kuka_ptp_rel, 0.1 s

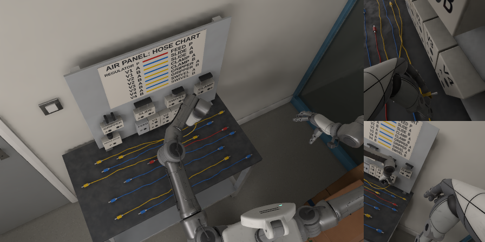R joints 63 96 -11 108 -71 81 -152, 456 -299 396, 16 24 -96, 94 27 23, 104, tips 9 -10 133, 25 112 135, 6 113 135, -11 113 131. L joints 99 36 -100 54 -81 77 -25, 794 124 60, 45 -35 -82, 28 -82 51, 3, tips 17 -32 122, 21 -54 124, 7 -49 68, -11 -47 60. Torso joints 529. Base. Camera -90 383 1598, 49 -11 -87, -17 -98 2

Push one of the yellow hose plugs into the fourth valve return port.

L: GRIP(0.0)
